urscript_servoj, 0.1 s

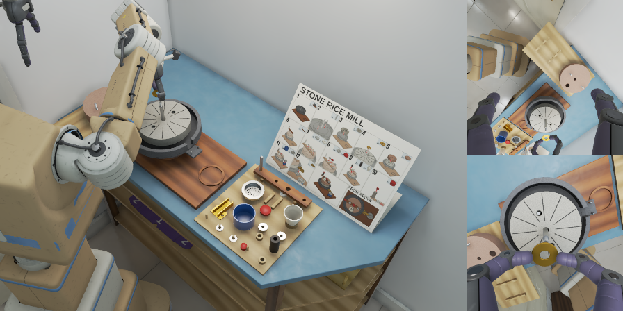R joints 105 1 -126 46 -74 34 -81, 514 -199 254, 0 -1 -100, -81 -59 1, 30, tips 0 -24 130, 0 22 130. L joints 140 -8 -130 65 -74 63 -10, 424 107 462, 1 2 -100, 95 30 2, 126, tips 0 74 146, 0 -74 146. Torso joints 591. Base. Camera -489 -649 1229, 63 13 -77, 20 -98 0
servoj([1.8271, 0.0186, -2.2046, 0.8004, -1.2858, 0.6015, -1.4098]) # right
rq_move(195) # right
set_thumb([0.000, -0.024, 0.130]) # right
set_index([0.000, 0.022, 0.130]) # right
servoj([2.4479, -0.1472, -2.2700, 1.1290, -1.2990, 1.0925, -0.1682]) # left
rq_move(0) # left
set_thumb([0.000, 0.074, 0.146]) # left
set_index([0.000, -0.074, 0.146]) # left
set_torso([0.591])
set_base([0.000, 0.000, 0.0000])

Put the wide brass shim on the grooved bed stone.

servoj([1.8281, 0.0205, -2.2143, 0.8099, -1.2722, 0.6058, -1.4426]) # right
rq_move(225) # right
set_thumb([0.000, -0.021, 0.128]) # right
set_index([0.000, 0.018, 0.128]) # right
servoj([2.4474, -0.1479, -2.2713, 1.1280, -1.2986, 1.0934, -0.1686]) # left
set_thumb([0.000, 0.074, 0.147]) # left
set_base([0.000, 0.000, 0.0001])
